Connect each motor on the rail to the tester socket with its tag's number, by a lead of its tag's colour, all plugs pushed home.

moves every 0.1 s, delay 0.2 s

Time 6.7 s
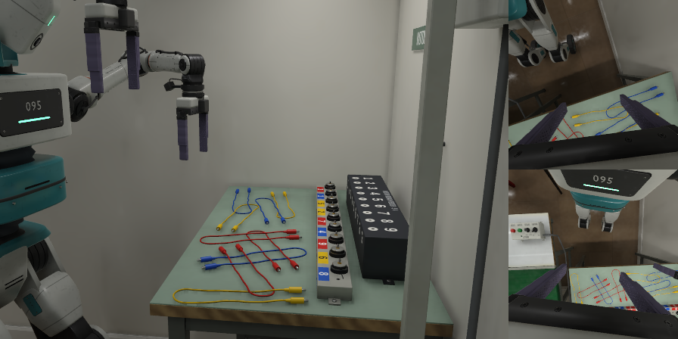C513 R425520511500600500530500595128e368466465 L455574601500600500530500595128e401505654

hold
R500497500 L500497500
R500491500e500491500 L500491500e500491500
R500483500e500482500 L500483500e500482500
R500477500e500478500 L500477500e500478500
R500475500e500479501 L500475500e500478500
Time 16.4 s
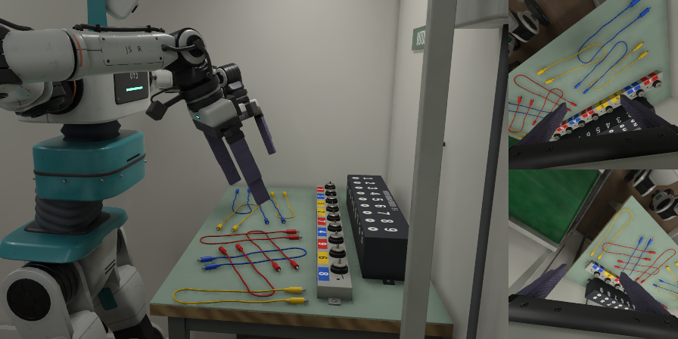C513 R499560454539591516461500592128e421504388 L506578597537592489554488583128e430524658

L499518477509526500500e519533488
L501515471510529498500e524531484
L501513466511531497500e528528481
L502509462512533496500e533523477
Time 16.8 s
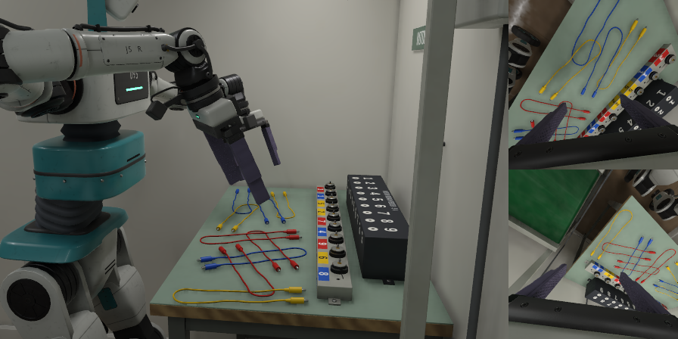C513 R499560454539590516461500592128e421503388 L506586588533593488580479556128e438539653

L503505461514535495500e536517474
L504502462516536494500e538511473
L505499464518536493500e538506472
L505495467519536491500e536500471
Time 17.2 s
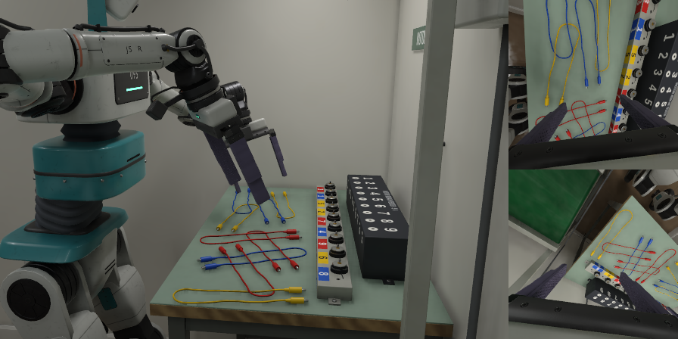C513 R499560454539591516461500592128e421503388 L507589574533594489594468510128e449546645

L506492471521534490500e534495472
L506491476522532490500e532491472
L507489479522530490500e529488473
L508487482521527490500e525486475
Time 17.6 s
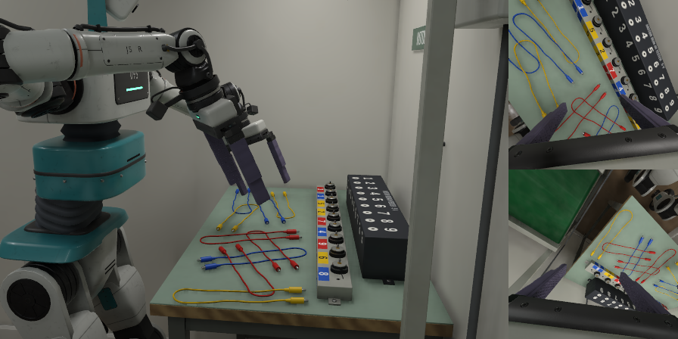C513 R499560454539591516461500592128e421503388 L509587559542591497578463450128e466546632

L507486484520524490500e522485476
L507486487519520490500e519485478
L506487490517517491500e515485481
L505488492515514493500e512486485
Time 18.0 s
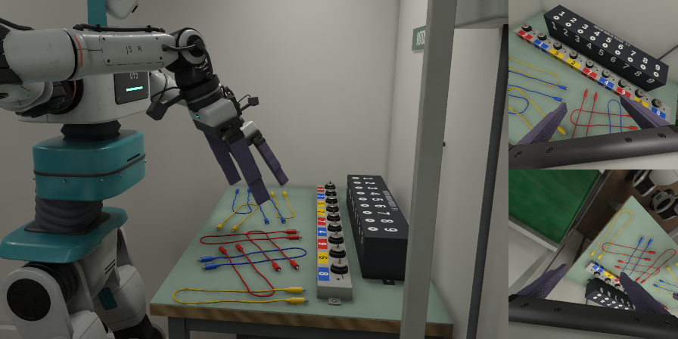C513 R499560454539591516461500592128e421503388 L513581550558581507540479411128e480539618

L504490494512511494500e509489487
L504492495509508495500
L502495498505505497500
L501498499502502499500
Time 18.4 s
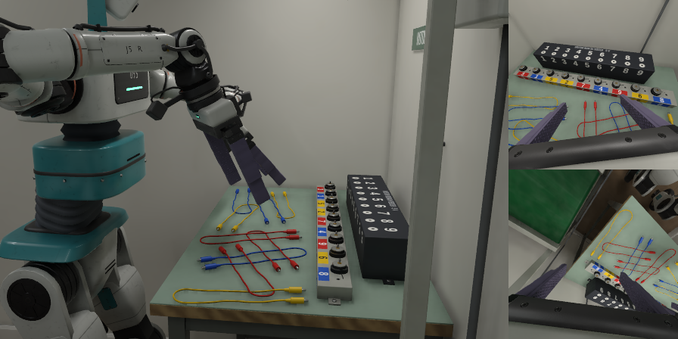C513 R499560454539591516461500592128e421503388 L515576547568572511520497402128e484533612

hold
hold
L500501500500500500460
L500506500500500500460e501496500
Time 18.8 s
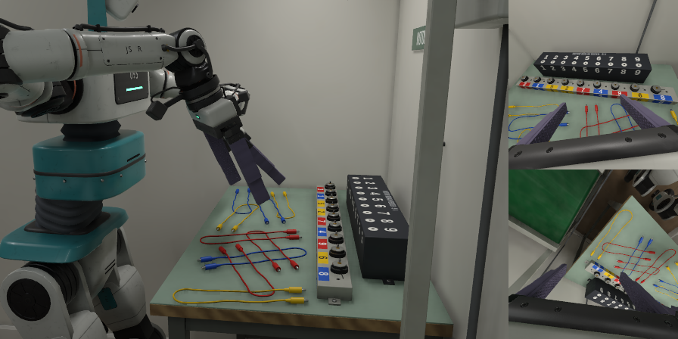C513 R499560454539590516461500592128e421503388 L516575546570571512516500401128e485533612

L500515500500500500460e501495500
L501529500e499503501
L501541500500500500460
L501548500499500500460
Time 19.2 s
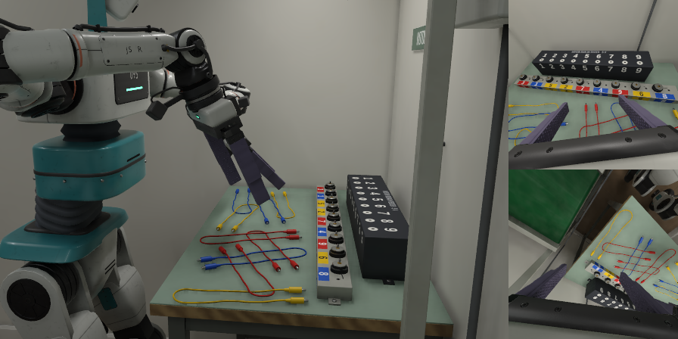C513 R499560454539590516461500592128e421503388 L516580546570570512516500401109e485532612

L501550499499500501460
L501543500500500501466
L500533500500500500500
L499522500
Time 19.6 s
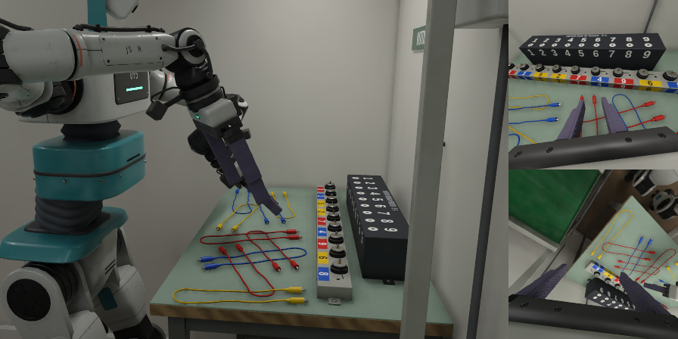C513 R499560454539591516461500592128e421503388 L516601546569571512517500401030e482540611

L499513500
L500505500
hold
hold
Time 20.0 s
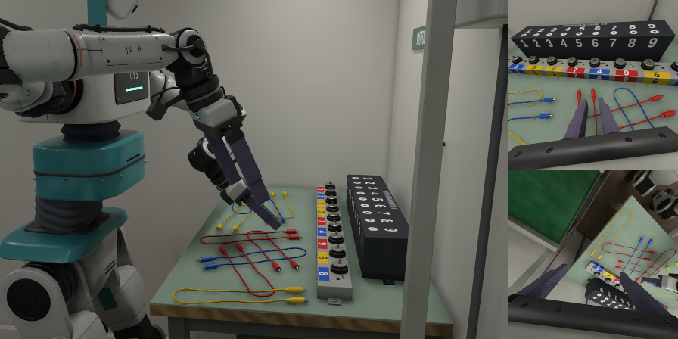C513 R499560454539590516461500592128e421503388 L516609546570571512517500401025e481545611

L500500500
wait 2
L504500500
L509501501
L514504503
L518507503500501500500
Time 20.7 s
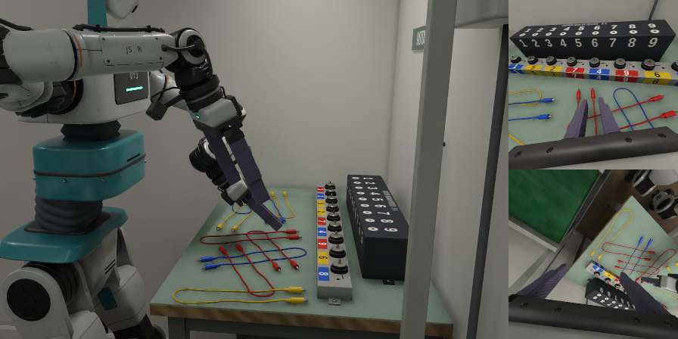C513 R499560454539590516461500592128e421503388 L518610546570571512517500401025e481545611

L519510503
L517512503500501500500
L512512502
L508511501
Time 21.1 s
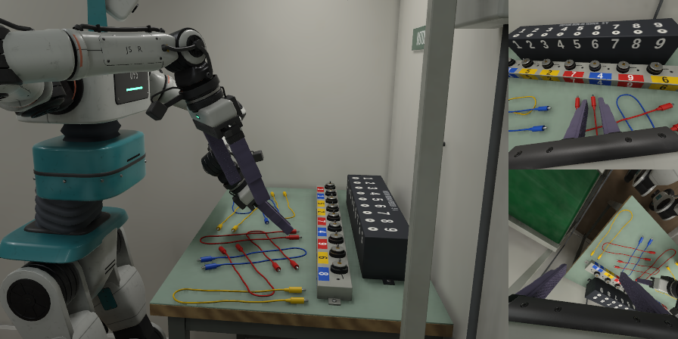C513 R499560454539591516461500592128e421503388 L526614548570571511516500401025e480544612

L504508500
L501506500
hold
hold
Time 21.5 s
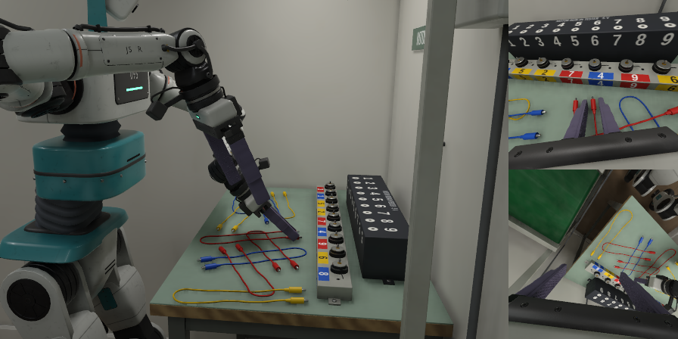C513 R499560454539591516461500592128e421503388 L528617548570571511516500401025e480545612

hold
L500500500500501500474
hold
L500500501500500500500
hold
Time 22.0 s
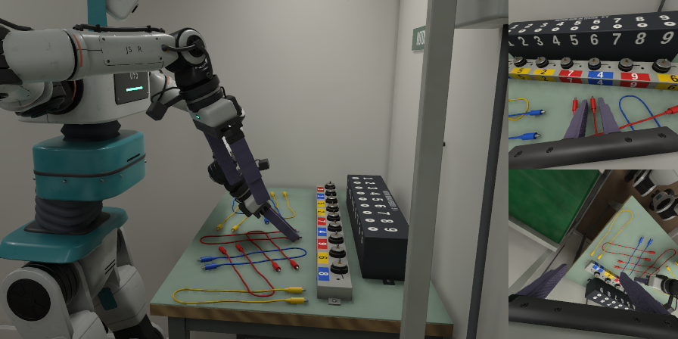C513 R499560454539590516461500592128e421503388 L528618548570571510515500401025e480545612

L500500500
hold
L500497500499499500500
L501491502497497500500
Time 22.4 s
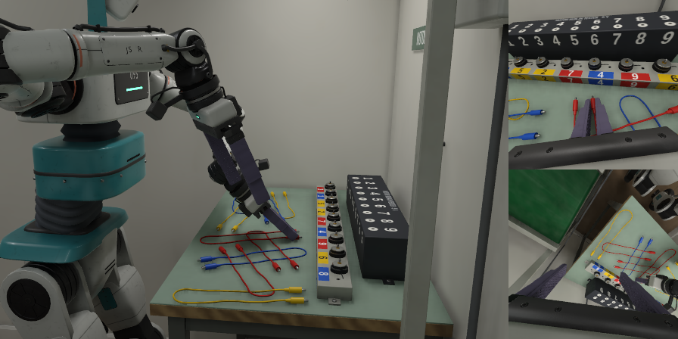C513 R499560454539591516461500592128e421503388 L528618548570571511515500401010e480545612

L502483509492493499500
L504477518484486498500
L507475528477480497500
L510476538473476497500
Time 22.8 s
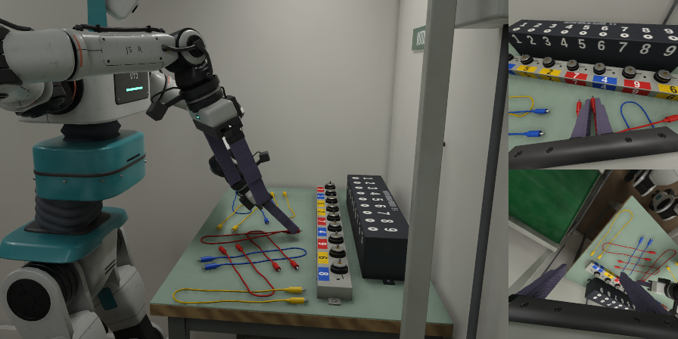C513 R499560454539590516461500592128e421503388 L529613551570571510523490403010e479544615

L511479544471474497500e471486544
L512483547471473497500
L513485548471473498500
L513487548471474498500
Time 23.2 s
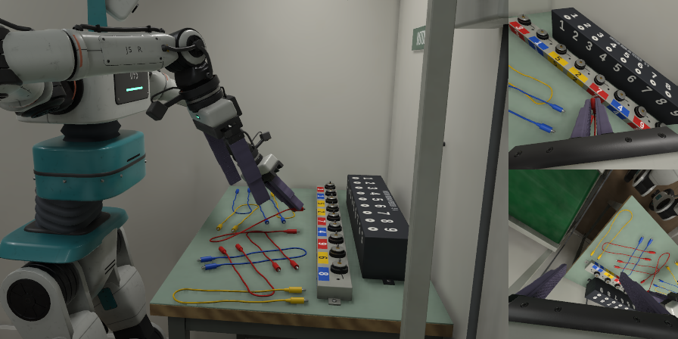C513 R499560454539590516461500592128e421504388 L534602571570571506557449436011e465538637

L514489548471474498500
L514491549471473499500
L515493549471473500500
L515494549471474500500
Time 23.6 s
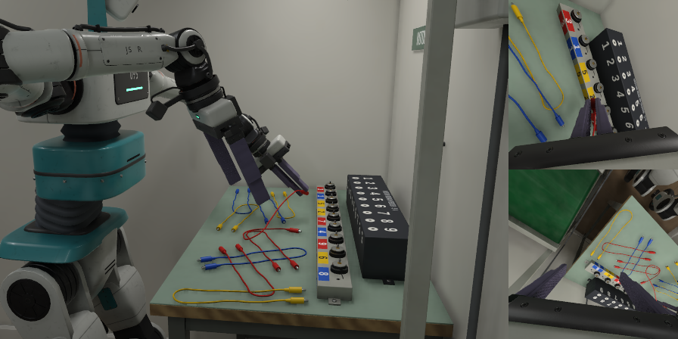C513 R499560454539590516461500592128e421503388 L540597593570571502571430492011e449531650

L516496549470474500500
L517498550470474500500
L518500549471474500500
L519501547472474501500
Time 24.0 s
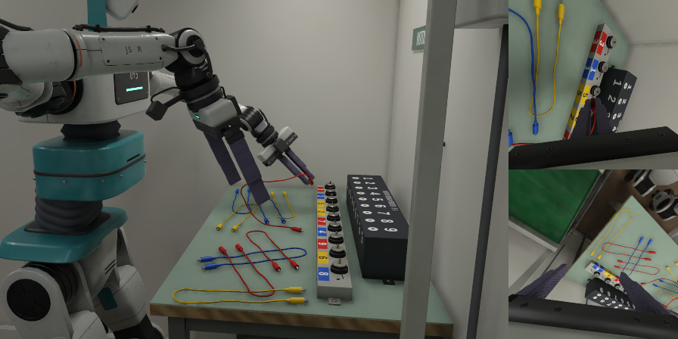C513 R499560454539590516461500592128e421503388 L547595615570571497562441551011e439525656

L519504544474475502500
L519506539476478502500
L519509531479481501500
L518511525482483501500e511505495
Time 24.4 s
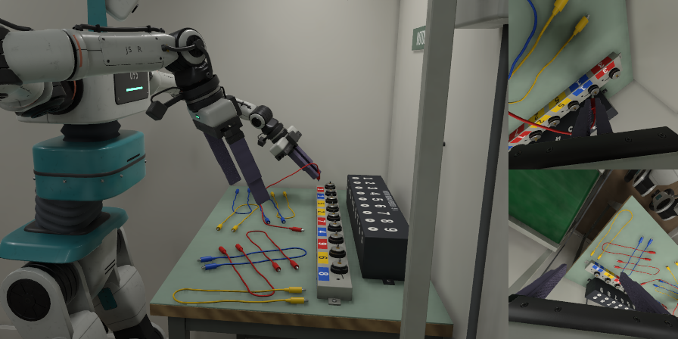C513 R499560454539590516461500592128e421503388 L554596632570571495540467586010e438524656

L515512517485486501500
L513511510488489501500
L510511505491492501500
L507507502495495501500
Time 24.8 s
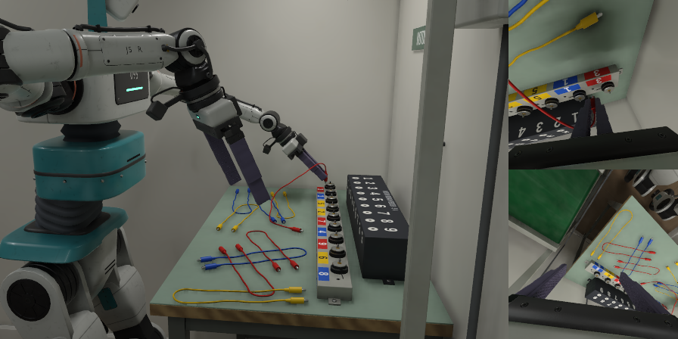C513 R499560454539590516461500592128e421503388 L561601642571570493518493598010e443527654

L503504500498498501500
L501501500499499500500
hold
hold
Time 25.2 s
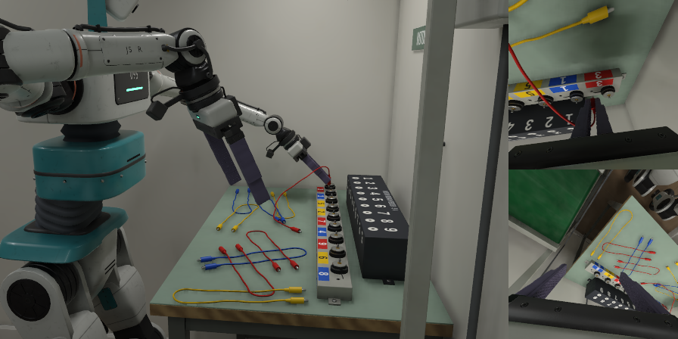C513 R499560454539590516461500592128e421503388 L564603643570571492511500599010e446530652

hold
L500503499
L500506499
L500507500
L500508500
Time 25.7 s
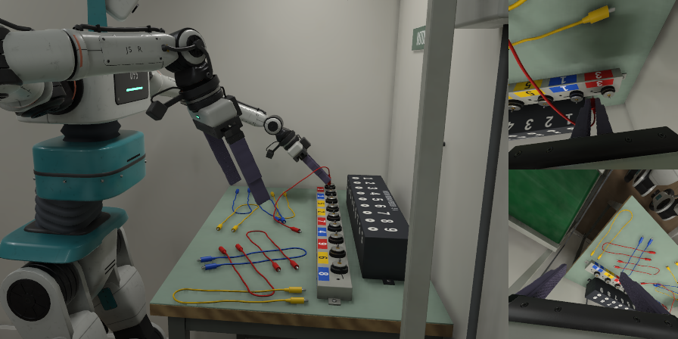C513 R499560454539590516461500592128e421503388 L564604643570571492511500599010e446530652

L500508500
L500509500500500501500
L499511501
L497514501
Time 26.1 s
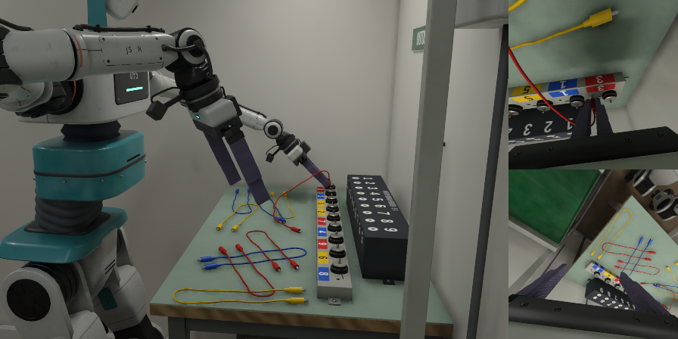C513 R499560454539591516461500592128e421503388 L564607643571570492511500599010e447531651

L496518501501500503500
L496521502
L495520502
hold
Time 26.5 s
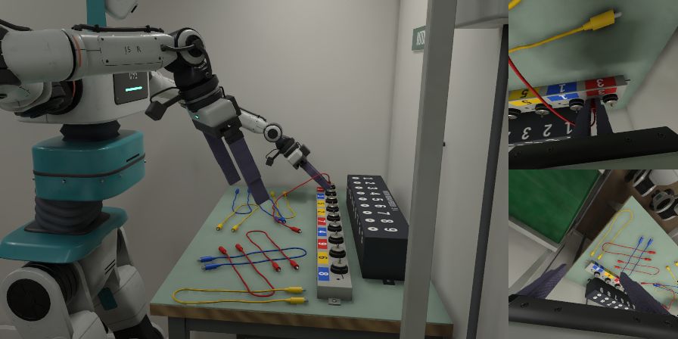C513 R499560454540590516461500592128e421503388 L564610643571570492511500599010e448533650

L496513501500500504500
L498507500
L499503500500500503500
L499501500
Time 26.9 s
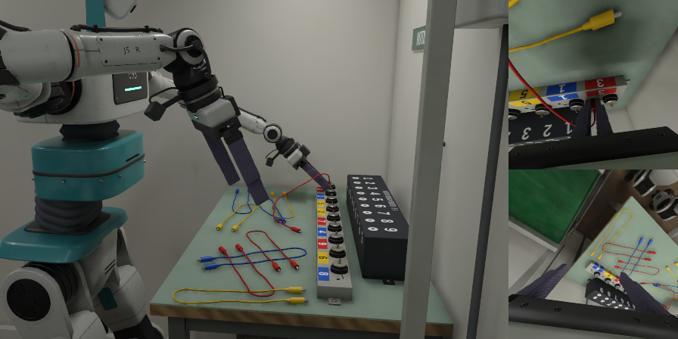C513 R499560454539590516461500592128e421503388 L564610643572569492511500599010e447533651

L499500500
hold
R500500500
hold
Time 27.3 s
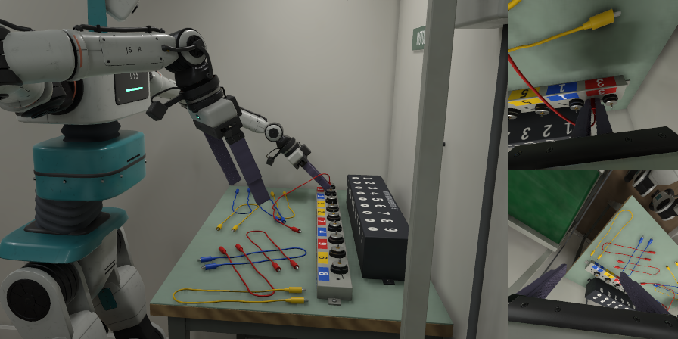C513 R499560454539590516461500592128e421504388 L564610643570571492511501599010e448533651

R500500500500500500460 L499500500500500500512
R500500500500500500460
R500500500500500500460
hold
R500500500500500500460
R500500500500500500460
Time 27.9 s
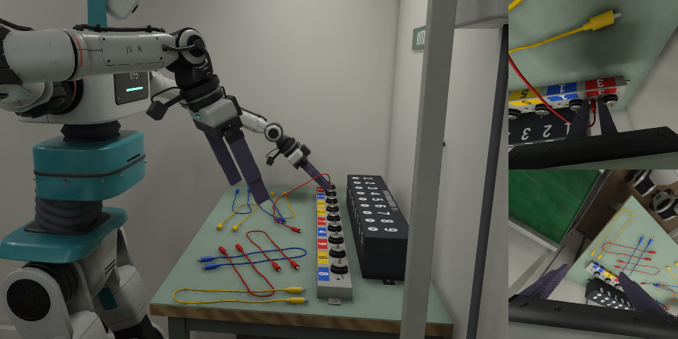C513 R499560454539590516461500592101e421503388 L564610643570571492511500599022e447533651

R500500500500500500460
R500500500500500500460
R500500500500500500460
R500500500500500500461
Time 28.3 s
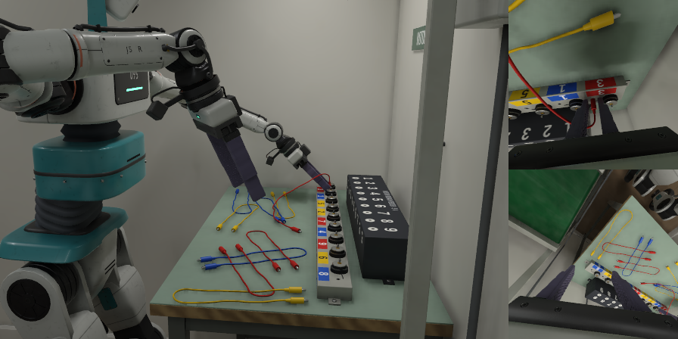C513 R499560454539591516461500592076e421503388 L564610643570571492511501599022e447533651

hold
hold
hold
hold
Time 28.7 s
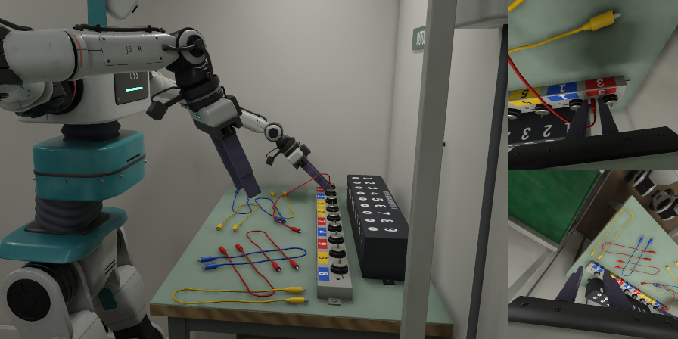C513 R499560454539591516461500592041e421503388 L564610643570571492511501599022e447533651

L499500500
L495495499
L490490498499499500500
L483485492492495502500
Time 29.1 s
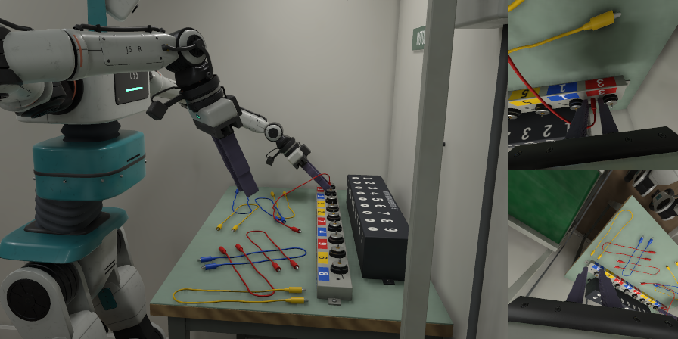C513 R499560454539591516461500592026e421503388 L564609643570571492511501599022e446532651

L476482483483490503500
L473483476474484505500
L472488470468479507500
L474491466466478509500
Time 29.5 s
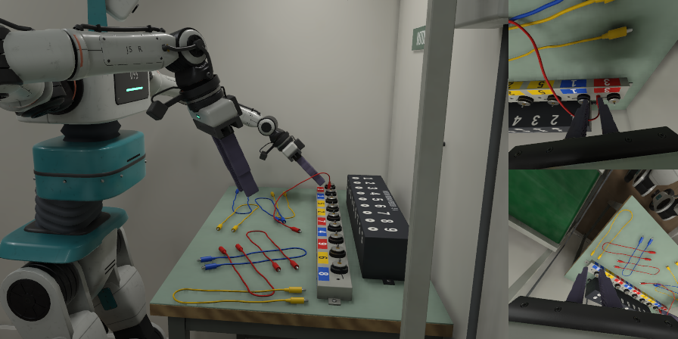C513 R500560454539591516461500592026e421503388 L557603639570571489503513599022e441527655

L475494464466478511500
L476496463466478513500
L476498462467478514500
L477499461468478514500
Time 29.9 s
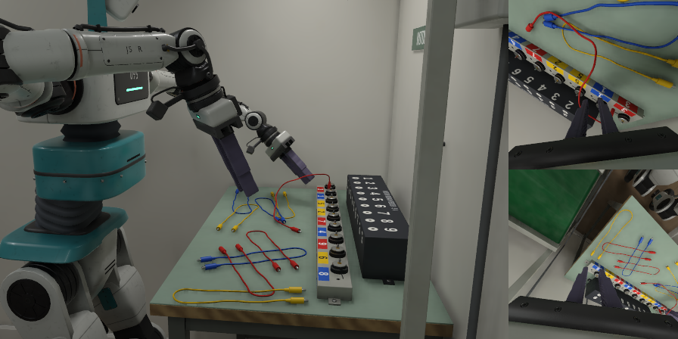C513 R499560454539591516461500592026e421503388 L545599625567571476468556576022e433522658

L478501461468479516500
L479503461468479518500
L480504461469479518500
L481506460470480519500
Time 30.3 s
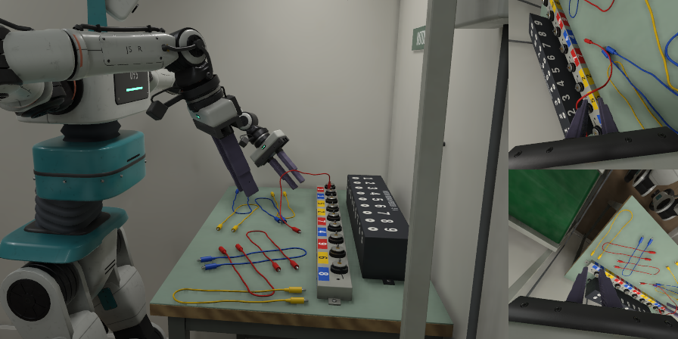C513 R499560454539591516461500592026e421503388 L535599608561569462435572526022e430520658

L482507461472481521500
L484508464475482520500
L486510468477484518500
L489511473481487516500
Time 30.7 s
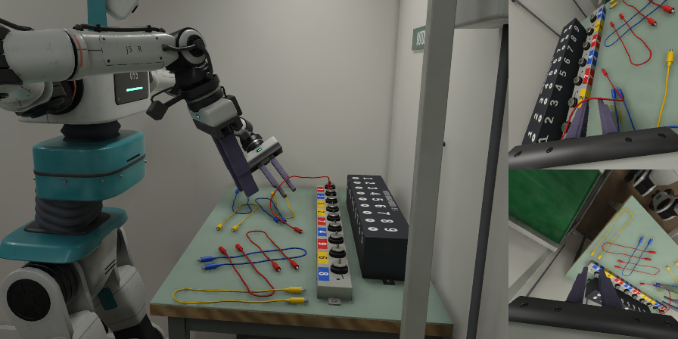C513 R499560454539591516461500592026e421503388 L526601589555566448416544468022e432522658

L493511477484489515500
L496511483488491512497e510508496
L498510489491494509490
L500507493494496506490
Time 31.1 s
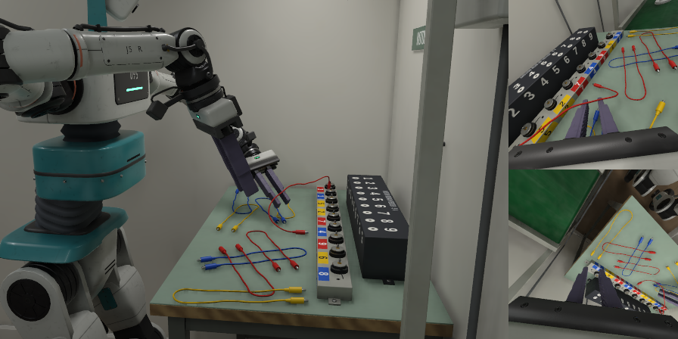C513 R499560454539591516461500592026e421503388 L522605578551563441418515445022e435526657

L500506497496497504490
L501502499498499501510
hold
hold
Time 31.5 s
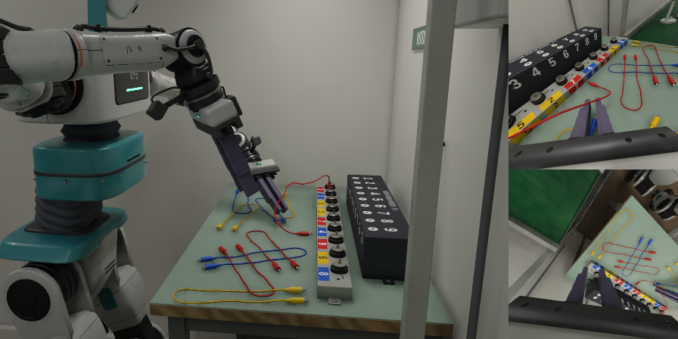C513 R499560454539591516461500592026e421503388 L522609575549562438422500438012e437529656

hold
hold
hold
hold
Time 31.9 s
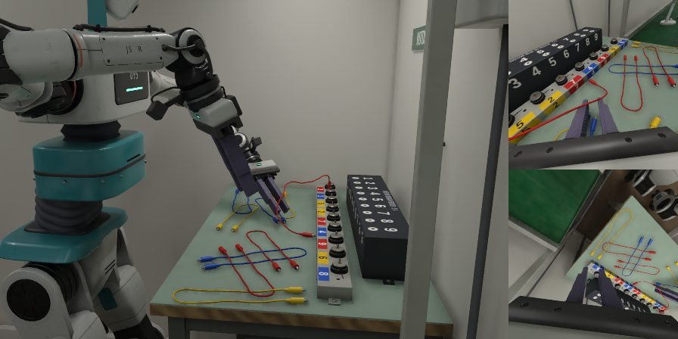C513 R499560454539591516461500592026e421503388 L522609575549561438421500438022e437529656

hold
L500497501503502498500
L500493501507506495500
L499487500513512490500
